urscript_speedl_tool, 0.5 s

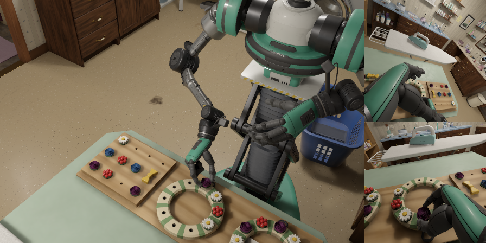R 84 956 730, 32 73 -60, -88 -1 -47, 18, tips 15 24 124, 15 68 125, 6 45 63, -10 42 56, -22 42 51. L 212 647 707, -74 44 51, 51 -12 85, 96, tips 15 12 123, 21 -106 124, 4 -106 125, -13 -107 122, -28 -104 102. Camera 1021, 1 69 73, 100 -1 0

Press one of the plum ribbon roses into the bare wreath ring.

speedl(in_tool([-0.013, 0.000, 0.013, 0.00, 0.00, 0.00]), a=5) # right
rq_move(248) # right
set_thumb([0.000, 0.000, 0.000]) # right
set_index([0.000, 0.000, 0.000]) # right
set_middle([0.000, 0.000, 0.000]) # right
set_ring([0.000, 0.000, 0.000]) # right
set_little([0.000, 0.000, 0.000]) # right
speedl(in_tool([0.000, 0.000, 0.000, 0.00, 0.00, 0.00]), a=5) # left
rq_move(0) # left
set_thumb([0.000, 0.000, 0.000]) # left
set_index([0.000, 0.000, 0.000]) # left
set_middle([0.000, 0.000, 0.000]) # left
set_ring([0.000, 0.000, 0.000]) # left
set_little([0.000, 0.000, 0.000]) # left
